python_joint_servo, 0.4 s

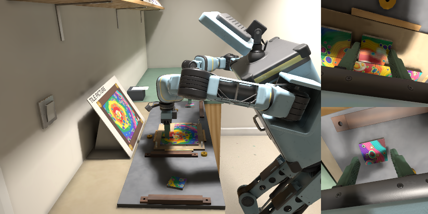R joints 109 84 -77 120 91 -93 -144, 401 -420 57, 0 1 -100, -1 100 1, 63. L joints 136 11 -113 90 -74 70 73, 508 18 38, 2 0 -100, 0 -100 0, 58. Torso joints 375. Base. Camera 410 1130 558, 11 -94 -33, -99 -9 -5
right.servo_j([1.907, 1.458, -1.350, 2.097, 1.581, -1.617, -2.512])
right.gripper.move(0.063)
left.servo_j([2.373, 0.197, -1.977, 1.578, -1.288, 1.229, 1.278])
left.gripper.move(0.058)
torso.move(0.375)
base.move(0.000, 0.000, 0.000)

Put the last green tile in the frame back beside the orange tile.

right.servo_j([1.907, 1.457, -1.350, 2.098, 1.581, -1.617, -2.511])
left.servo_j([2.399, 0.113, -2.001, 1.516, -1.269, 1.336, 1.286])
